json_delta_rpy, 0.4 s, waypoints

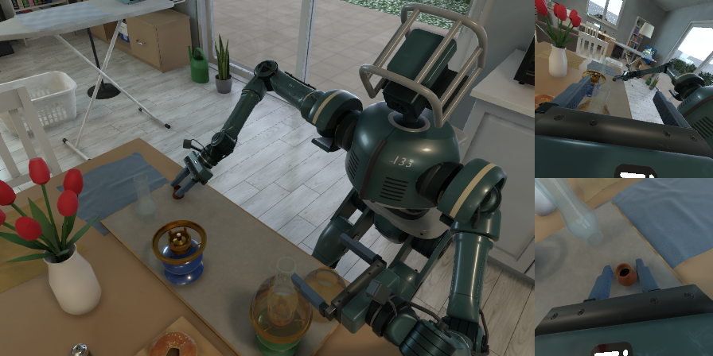R 444 -487 43, 77 -18 -62, -23 -97 -1, 42. L 485 139 331, -3 -100 -7, -98 2 17, 110. Base. Camera 857 386 880, -52 -56 -64, -76 65 4

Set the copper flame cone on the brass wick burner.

{"right": {"position": {"x": 0.2, "y": -0.1, "z": 0.4}, "grip": 0.00}, "base": {"forward": -0.2, "left": 0.0, "turn_left": 0.0}}
